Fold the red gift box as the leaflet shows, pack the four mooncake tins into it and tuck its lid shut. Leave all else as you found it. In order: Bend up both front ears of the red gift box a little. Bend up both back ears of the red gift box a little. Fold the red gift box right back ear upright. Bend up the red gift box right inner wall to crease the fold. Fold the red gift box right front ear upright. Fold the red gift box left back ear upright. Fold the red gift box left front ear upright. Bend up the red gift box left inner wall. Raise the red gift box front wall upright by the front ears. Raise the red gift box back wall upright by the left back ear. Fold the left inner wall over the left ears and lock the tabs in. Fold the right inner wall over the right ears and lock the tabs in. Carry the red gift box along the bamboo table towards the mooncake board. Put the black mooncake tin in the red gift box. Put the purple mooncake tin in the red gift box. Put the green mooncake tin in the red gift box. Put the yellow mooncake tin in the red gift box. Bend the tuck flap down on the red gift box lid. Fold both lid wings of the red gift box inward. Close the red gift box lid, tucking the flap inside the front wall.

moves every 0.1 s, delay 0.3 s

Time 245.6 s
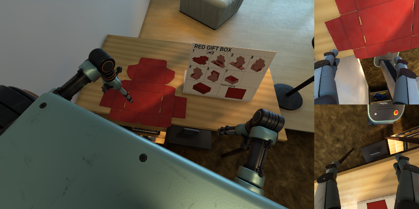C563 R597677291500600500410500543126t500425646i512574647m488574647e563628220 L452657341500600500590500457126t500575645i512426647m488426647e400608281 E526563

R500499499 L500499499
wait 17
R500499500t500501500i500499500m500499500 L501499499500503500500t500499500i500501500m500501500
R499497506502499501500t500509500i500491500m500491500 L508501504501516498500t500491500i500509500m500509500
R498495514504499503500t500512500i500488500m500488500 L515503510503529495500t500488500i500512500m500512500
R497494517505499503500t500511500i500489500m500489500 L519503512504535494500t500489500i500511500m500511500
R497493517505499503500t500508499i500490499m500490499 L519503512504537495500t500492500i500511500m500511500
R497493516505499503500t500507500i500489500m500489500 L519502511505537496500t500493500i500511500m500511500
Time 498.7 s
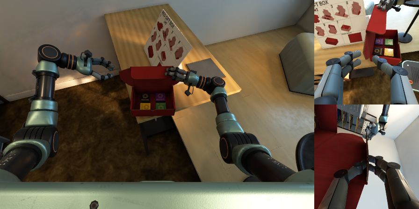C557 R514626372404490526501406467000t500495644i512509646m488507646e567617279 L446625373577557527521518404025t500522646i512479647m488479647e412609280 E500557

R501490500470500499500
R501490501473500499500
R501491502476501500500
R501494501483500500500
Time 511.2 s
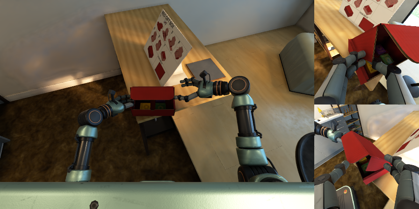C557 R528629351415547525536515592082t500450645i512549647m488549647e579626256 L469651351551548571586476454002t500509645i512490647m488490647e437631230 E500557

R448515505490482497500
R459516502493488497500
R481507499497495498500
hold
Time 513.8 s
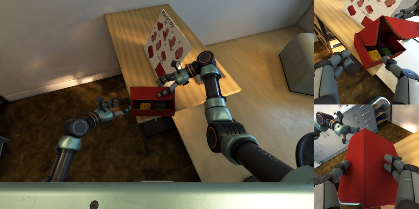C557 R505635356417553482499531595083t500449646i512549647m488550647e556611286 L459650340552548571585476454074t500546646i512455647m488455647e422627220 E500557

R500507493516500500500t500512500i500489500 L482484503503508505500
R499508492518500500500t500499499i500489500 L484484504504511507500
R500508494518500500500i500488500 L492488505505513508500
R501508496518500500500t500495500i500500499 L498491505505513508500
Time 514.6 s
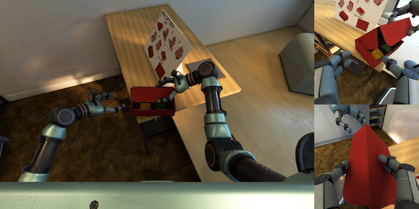C557 R505640353417556502500496600075t500451646i512536647m488549647e556620275 L453643343560550562575492434074t500546646i512454647m488455647e407623228 E500557

R501506497517500500500t500528490i500472491m500464490 L500492505505514508500
R501507497516500500500t500517495i500480495m500473494 L500492505505514509500
R501507497515500500500t500511498i500486498m500481496 L501491506505513509500
R501507496514500500500t500501501i500497501m500493499 L501491506504513508500
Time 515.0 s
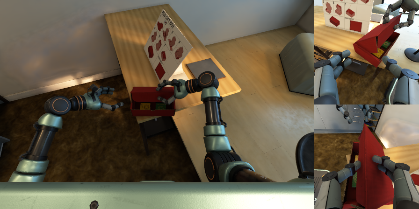C557 R505643353417554516500470595028t500480641i512519643m488532646e555624266 L453640346566554552559506420074t500546646i512454647m488455647e405622236 E500557

R501507496513500500500t500493504i500504503m500500501 L500492505504514508500
R501510495511500501500t500491504i500506503m500504502 L500492505505514508500
R500512493511500501500t500492503i500506503m500505502 L501492506505513508500
R500514492510500502500t500495501i500505502m500505501 L501492506505513508500
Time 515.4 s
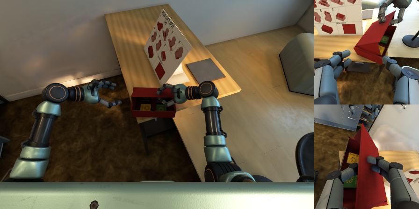C557 R505645352417548528500449586010t500486641i512509642m488518644e554627258 L452637349569559542540518410074t500546646i512454647m488455647e406621246 E500557

R500513492508500504500t500497501m500504501 L500492506504513508500
R500513493505500504500t500498500i500502500 L500491506504514509500
R500510494502500503500m500501500 L501492506504513508500
R500506497t500499500 L500495503503508505500
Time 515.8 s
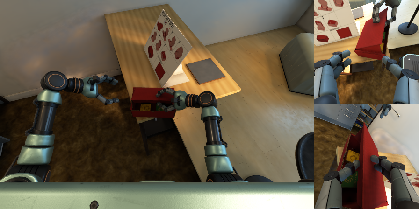C557 R505650350416541535501436577029t500475645i512517646m488525646e555629250 L452634351569565533517529406074t500546646i512454647m488455647e408620255 E500557

hold
hold
R500500499m500499500
Ri500500501
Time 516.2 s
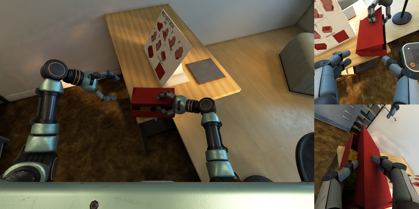C557 R505653348414537536503434575035t500473645i512519646m488530647e556630247 L452631353567570525500534406074t500546646i512454647m488455647e411619263 E500557

hold
L501499499
Rt500500499i500499500
Rt500500499i500499499 L501499500
Rt500501500
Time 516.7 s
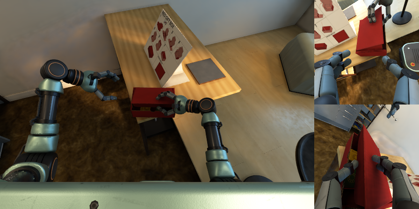C557 R505653348414537536503434575036t500472645i512520647m488530647e556630247 L452631353567570526500534406074t500546646i512454647m488455647e411619263 E500557

Rt500501500 L501499500
hold
Rt500501500
hold
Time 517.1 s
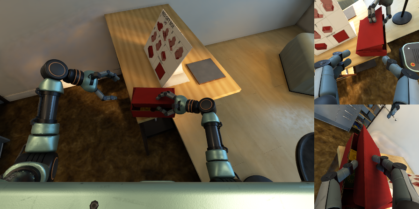C557 R505653348414537536503434575037t500471645i512520646m488530647e556630247 L452631353567570526500534406074t500546646i512454647m488455647e412619264 E500557

R500500497498501501500m500499500
R501500492495501502500t500501500i500500501m500499500
R501499489490501501500t500498500i500502500m500501500
R501497491485500498500t500497500i500502500m500501500
R500496494482499496500t500496500i500503499m500501499
R500496496482499496500t500493500i500511500m500503499
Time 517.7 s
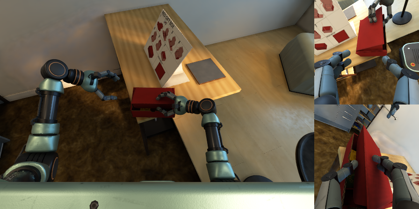C557 R505653346414537536505436577039t500471645i512521647m488533647e556630245 L452631353567570526500534406074t500546646i512454647m488455647e412619264 E500557

R500498496481500497500t500495500i500512500
R500500496481500498500t500497500i500510500
R500502496481499499500m500497500
R501505497482499500500
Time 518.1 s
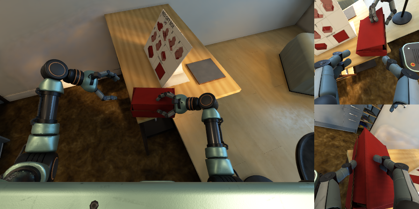C557 R505652344416548525502457590048t500467645i512525647m488540647e555629249 L452631353567570526500534406074t500546646i512454647m488455647e412619264 E500557

R501506497483500500500m500494500
R501505497486500500500m500493500
R500505498490500500500m500492499
R500506498494500500500m500492499
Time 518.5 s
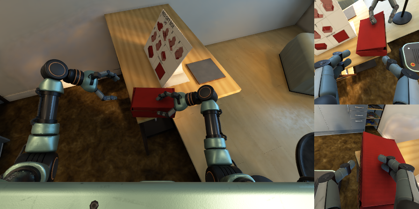C557 R505654342417555510501483599058t500464645i512534647m488543647e555628257 L452631353567570526500534406074t500546646i512454647m488455647e412619263 E500557

R500504499497500500500m500492499
Rm500494500
R501502498
hold
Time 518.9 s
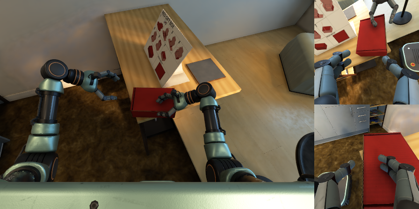C557 R505656342417556502501499600056t500464645i512535647m488539646e555626261 L452631353567570526500534406074t500546646i512454647m488455647e412619263 E500557

L501499499
Rm500495501
hold
R504493498t500491500i500510500m500505501
R510478499501500498500t500482500i500518500m500516501
R519468503505501497500t500481500i500520500m500521500
R529471505508501495500m500514499
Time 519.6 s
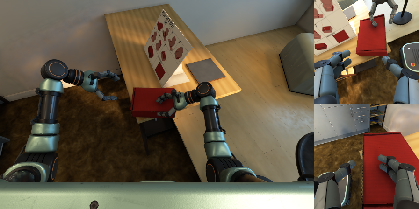C557 R505656342417556502501499600056t500464645i512535647m488538647e556626261 L452631353567570526500534406074t500546646i512454647m488455647e412619263 E500557

R534477507509501493500
R536479508510501493500m500501499
R537480508511501493500t500499500
R536480507511501493500
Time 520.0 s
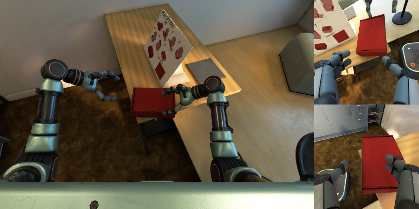C557 R514646343420560506502493600092t500446646i512554647m488555647e561626261 L453631353567570526500534406074t500546646i512454647m488455647e412619263 E500557

R536480507510501493500
R536480507510501493500
R528484505508501494500
R513492502
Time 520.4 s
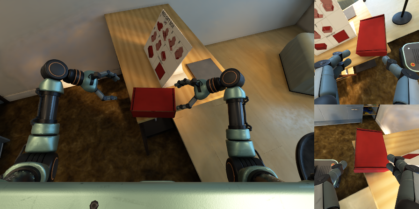C557 R530637347428567518502477597095t500444645i512556647m488556646e573625262 L452631353567570526500534406074t500546646i512454647m488455647e412619263 E500557

hold
R499500499501500500500
hold
R500499499
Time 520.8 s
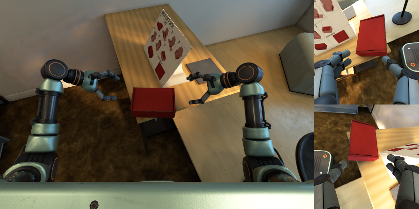C557 R541631350433570526501466594095t500443645i512556647m488556646e583623262 L452631353567570526500534406074t500546646i512454647m488455647e411619263 E500557

hold
R500499499
hold
hold
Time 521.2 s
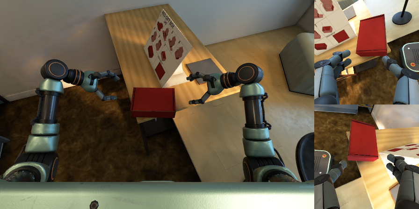C557 R541631350433570526501466594095t500443645i512556647m488556646e584623262 L452631353567570526500534406074t500546646i512454647m488455647e412619263 E500557

hold
hold
hold
hold
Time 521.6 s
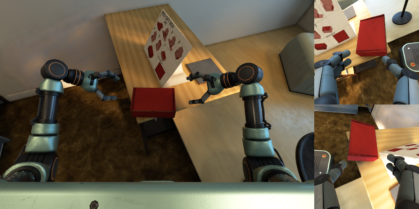C557 R541631350433570526501466594095t500443645i512556647m488556646e584623262 L452631353567570526500534406074t500546646i512454647m488455647e412619263 E500557

hold
hold
hold
hold
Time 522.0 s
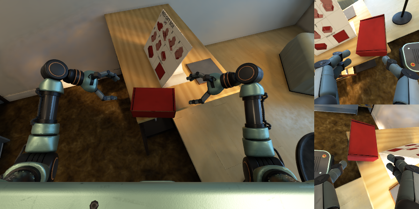C557 R541631350433570526501466594095t500443645i512556647m488556646e584623262 L452631353567570526500534406074t500546646i512454647m488455647e412619263 E500557

done
